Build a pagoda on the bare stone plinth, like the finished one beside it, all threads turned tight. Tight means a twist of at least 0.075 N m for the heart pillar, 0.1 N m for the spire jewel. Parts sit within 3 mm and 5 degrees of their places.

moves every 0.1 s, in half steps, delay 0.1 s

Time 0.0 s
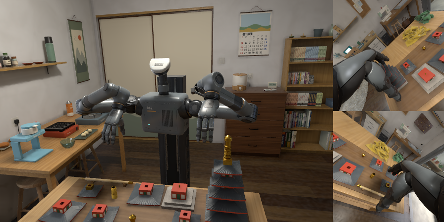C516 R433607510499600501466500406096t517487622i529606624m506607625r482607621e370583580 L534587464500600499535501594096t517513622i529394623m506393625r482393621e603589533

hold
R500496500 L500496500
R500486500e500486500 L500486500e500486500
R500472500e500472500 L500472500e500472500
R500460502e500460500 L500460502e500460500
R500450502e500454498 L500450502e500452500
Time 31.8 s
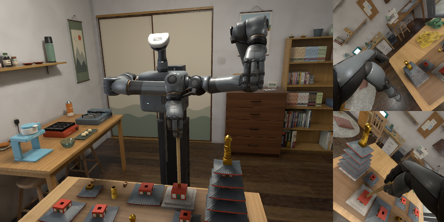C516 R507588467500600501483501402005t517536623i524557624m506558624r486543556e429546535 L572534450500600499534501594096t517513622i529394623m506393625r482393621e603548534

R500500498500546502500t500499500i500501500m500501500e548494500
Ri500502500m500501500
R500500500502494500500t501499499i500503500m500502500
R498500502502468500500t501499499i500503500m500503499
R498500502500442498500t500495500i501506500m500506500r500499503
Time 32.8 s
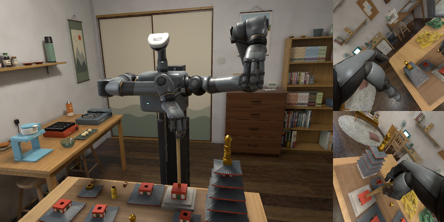C516 R507588467499600501544501410020t516529623i525565625m506565625r487540565e421548536 L572534450500600499534501594096t517513622i529394623m506393625r482393621e603548534

R498498498500400498500
R498498498500400498500r500500501
R498500498502402498500t500502501i500496500m500497500
R498500500500416498500t500504501i499494500m500495500
R500500500500434498500t500505500i499493500m500495500
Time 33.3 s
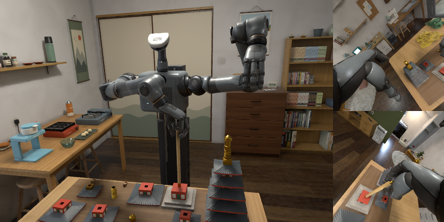C516 R506588467500600501598500481018t516529624i525564625m506563625r487540567e424553535 L572534450500600499534501594096t517513622i529394623m506393625r482393621e603548534

R500500500500458500500t500502500i500498500m500499500
R500500502500480502500t501510497i500494498m500496498r500500499
Rt502518494i499490496m500492496r500500497
Rt501512496i499493498m500494498
R498498500498506500500t502512496i499492497r500500497
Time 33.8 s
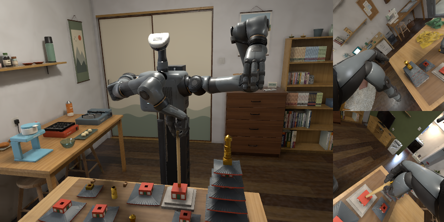C516 R506589467500600501600500507005t516536623i525558625m506556623r487540565e435552534 L572534450500600499534501594096t517513622i529394623m506393625r482393621e603548534

R500498500500514500500t502513496i499491497m500497499r500500497
R500498500500536500500t502512496r500500497
R500498500500560500500t502511496i499492497r500500497e434498506
R500498502500580500500i499493497m500498499r500500497
R502498502500592500500
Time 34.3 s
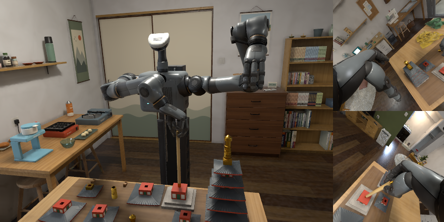C516 R506588467500600501596501473005t516536623i525558625m506556623r487540560e426553535 L572534450500600499534501594096t517513622i529394623m506393625r482393621e603548534

R504500502500598500500t502513496i499492497m500497499r500501498e468490507
R504498500500600500500t503514495i499491497e492500502
R504498500500602500500m500496498r500501499
R504498500498606500500r500501499
R504498498498608502500r500501499
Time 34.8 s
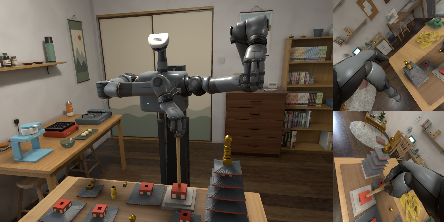C516 R507588467500600502546502411005t516536623i524558624m506556623r487541558e419550537 L572534450500600499534501594096t517513622i529394623m506393625r482393621e603548534

R506498498500610502500t503513496i499492497m500497499r500501499e584470489
R504498498500594502500t501506499i500496499m500499500
R502500498500570502500t500501500i500501500m500501500r500499501
R500500498500540502500t500499500r500499501
Ri500502500m500502500
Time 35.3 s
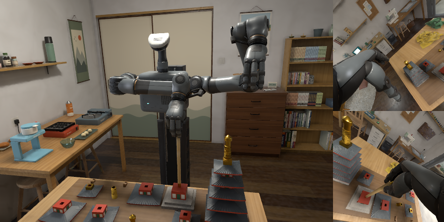C516 R508588467500600500459500409007t515534623i525559624m506557623r487542557e436546534 L572534450500600499534501594096t517513622i529394623m506393625r482393621e603548534

R500500500502488500500t501499499i500503500
R500500500502464500500t501498499i500504500m500503499e468494501
R500502502502438500500t501495500i500505500m500506500r500499504
R498500502502412500500t501495500m500507501r500499505
R496500502502396498500m500504501r500499506
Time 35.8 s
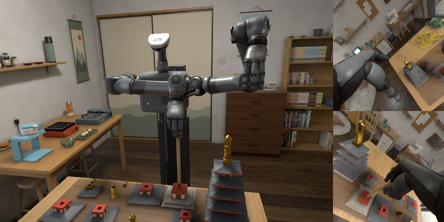C516 R508588467499600501489501401017t516530623i525564624m506563623r487541560e432545535 L572534450500600499534501594096t517513622i529394623m506393625r482393621e603548534

R494500502502390498500t500499500i500501500m500502501r500500505e434518512
R494500500500392498500t500500501r500500504
R496498498500396498500
R498498498500400498500
R500498498502400498500
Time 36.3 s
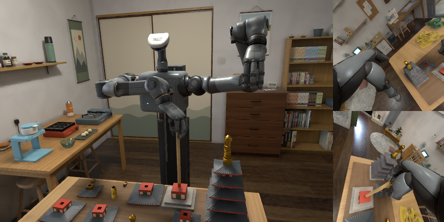C516 R506588467499600501577501436021t517528624i525565624m506566624r487540566e418550537 L572534450500600499534501594096t517513622i529394623m506393625r482393621e603548534

R498500500502404498500t500505500i500497500m500497500
R498500500500418498500t500506500i500496500m500495500
R498500500498438500500t500506500i500496500
R500500502500464500500t500504500i500496500m500495500
R500500502500484500500t500503499i500499500m500499500
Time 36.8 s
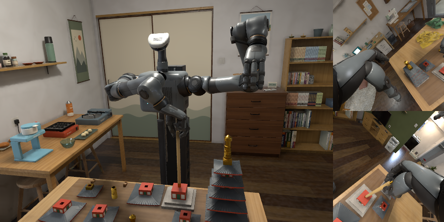C516 R506588467500600501600500500012t517533624i525562624m506562624r487541566e432553534 L572534450500600499534501594096t517513622i529394623m506393625r482393621e603548534

Rt501512496i500495498m500496498r500500499
Rt503522491i499491496m500492495r500500497
Rt503523490i499490496m500491495
Rt503523490i499489496m500491496r500500497
Rt504525489i499487495m500491496r500500497
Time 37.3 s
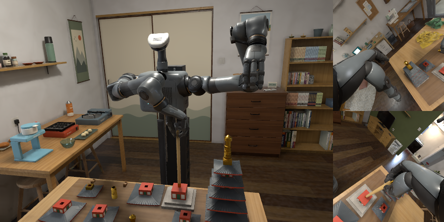C516 R506589467500600501600500507004t516538622i525559624m506557622r487541563e434553534 L572534450500600499534501594096t517513622i529394623m506393625r482393621e603548534

Rt504524489
Rt504523490i499488496r500500497
Rt503522491i499489496m500492497
Rt503520491m500493497r500501497
R502498500t503519492i499490496m500494497
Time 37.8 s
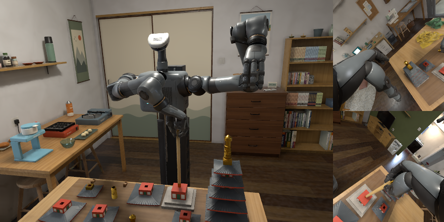C516 R506589467500600501600500507004t516538623i525559624m506557623r487541559e434553534 L572534450500600499534501594096t517513622i529394623m506393625r482393621e603548534

Rt503517493i499491497m500495498r500501498
R502498500500502500500t503516494i499492497r500501499
R502498500500508502500m500496498r500501499
R502498500500520502500t502515494
R502498502498542500500e446498504
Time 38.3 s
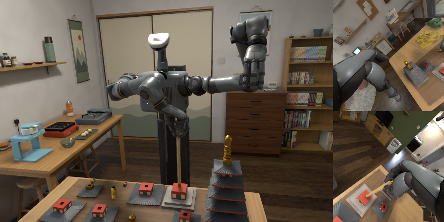C516 R506588467500600501600500505004t517538623i525559624m506557623r486542557e434553534 L572534450500600499534501594096t517513622i529394623m506393625r482393621e603548534

R502498502498564500500
R500500502500582500500t502518493i499491497m500495498
R502500502500594500500t503519492m500494497
R504500502500598500500t503520492i499489496m500493497e472494507
R506498500500600498500e498504500
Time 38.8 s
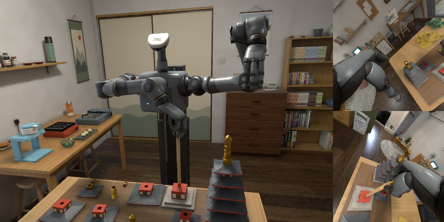C516 R506589468499600501579501438004t516538622i525559624m506557623r486543557e419550537 L571534450500600499534501594096t517513622i529394623m506393625r482393621e603548534

R506498498500602500500
R506500498500606500500
R506500498498608502500t503519493i499491497m500494498e566478488
R504500496498608502500t503516494i499492497m500495498e582468491
R502500496500590502500t501507498i500497499m500498499
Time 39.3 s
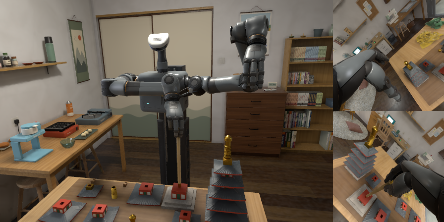C516 R507588468500600501505501400004t516537623i525559624m506557623r486543557e426548535 L572534450500600499534501594096t517513622i529394623m506393625r482393621e603548534

R502500496500564502500t500499500i500501500m500500499
R500500496500534502500m500501500
R498500498502510500500t501499500i500502500m500502500
R498500500502484500500t501499499i500503500m500502500
R498500502502460500500t501497499i500505500m500504500
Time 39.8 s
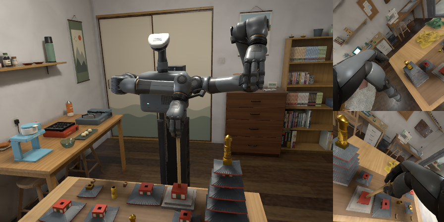C516 R508588467500600500458501409010t516534623i525560624m506559623r486543557e439545534 L572534450500600499534501594096t517513622i529394623m506393625r482393621e603548534

R498500502502432500500i500502500
R498500502502408500500e424508507
R496500502500394500500t500497501i500501501m500502501r500499505
R496500502500390498500m500502501
R496500500502394498500i500502501m500502501r500499505
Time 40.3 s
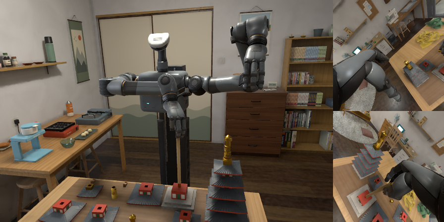C516 R508588467499600501523501403016t516531623i525563624m506563624r487542558e423547536 L572534450500600499534501594096t517513622i529394623m506393625r482393621e603548534

R496500498502398498500t500499500i500501500r500499505
R498500498500400498500r500499505
R498498498500400498500
R498498498500406500500t501504500i500495500m500495500
R500500500500422500500
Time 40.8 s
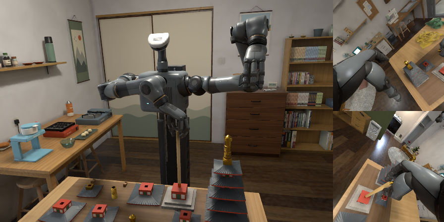C516 R506588467500600501596501471020t516529623i525565625m506565624r487540566e422553536 L572534450500600499534501594096t517513622i529394623m506393625r482393621e603548534

R500500502500444500500i500495500m500495500
R500500502500468500500t500503500i500496500m500497500
R498500500500486500500t500503500m500498500
Rt500499500i500499500
R498500500500504500500t501509497i500494498m500495498r500500499
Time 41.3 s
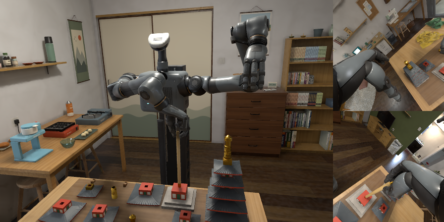C516 R507588467500600501600500508009t517533623i525559625m506558625r487540566e435553534 L572534450500600499534501594096t517513622i529394623m506393625r482393621e603548534

R500500500500508500500t502515495i499491497m500493497r500500497
R500500500500522502500t501510497i500494498m500496498
R500498500500546502500t501511496i499493497m500497498r500500497e448498504
R500498500498570500500t501512496r500500497
R500498502498586500500t502514495i499492497m500497498r500500497
